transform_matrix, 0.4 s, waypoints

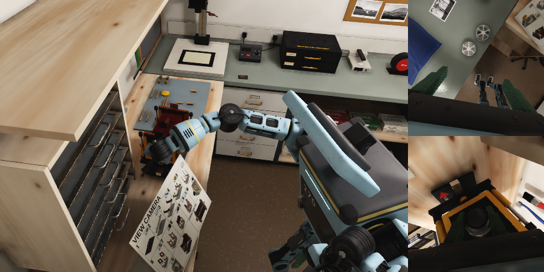R 647 -415 181, 6 -62 -78, 83 -40 38, 42. L 318 290 352, 26 0 -97, 0 -100 0, 110. Base. Camera 675 537 1175, -18 -71 -68, -98 22 3
right matrix: 0.548 0.834 0.063 0.647 0.673 -0.395 -0.625 -0.415 -0.496 0.385 -0.778 0.181; gripper: 0.042
left matrix: 0.966 -0.001 0.259 0.318 -0.001 -1.000 -0.003 0.290 0.259 0.002 -0.966 0.352; gripper: 0.110
base: 0.000 0.000 0.000

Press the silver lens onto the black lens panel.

right matrix: 0.550 0.834 0.052 0.651 0.664 -0.399 -0.632 -0.405 -0.507 0.382 -0.773 0.179; gripper: 0.032
left matrix: 0.966 -0.001 0.260 0.317 -0.001 -1.000 -0.002 0.289 0.260 0.001 -0.966 0.353
